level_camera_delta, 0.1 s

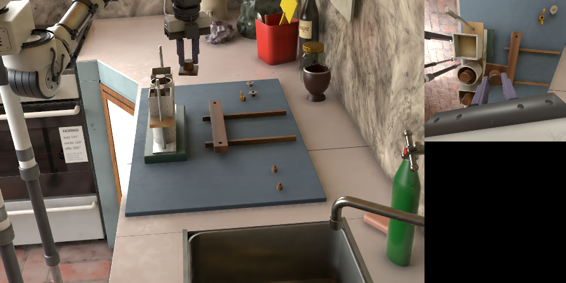R -93 541 1463, -5 100 7, 93 2 36, 27. Base. Camera 767, -3 48 88, 100 6 0

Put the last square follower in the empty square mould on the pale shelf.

R456485529502493503492 B500500500
